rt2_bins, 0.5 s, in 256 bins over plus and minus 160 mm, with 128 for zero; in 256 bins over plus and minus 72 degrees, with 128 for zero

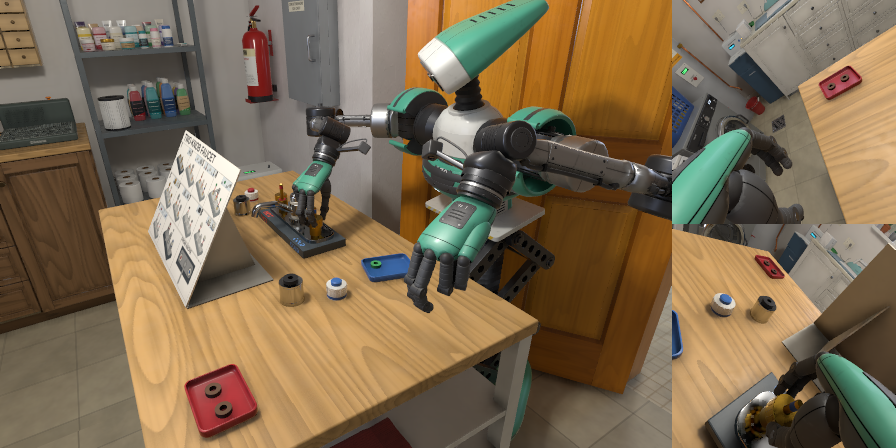R 480 -70 77, 1 2 -100, 92 40 1, 30, tips 15 25 124, 24 69 125, 6 73 125, -10 43 56, -22 42 51. L 545 429 171, 0 0 -100, -98 -21 0, 40, tips 14 -19 124, 24 -74 125, 7 -74 125, -10 -40 66, -21 -39 59. Base. Camera 904 801 519, -43 -79 -43, -87 49 -3

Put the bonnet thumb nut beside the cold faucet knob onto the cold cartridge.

0 130 127 129 132 120 128 150 128 119 129 128 135 129 128 136 129 128 128 128 128 128 128 128 128 128 128 128 128 148 128 128 128 128 128 128 128 128 128 128 128 128 128 128 128 128 128 128
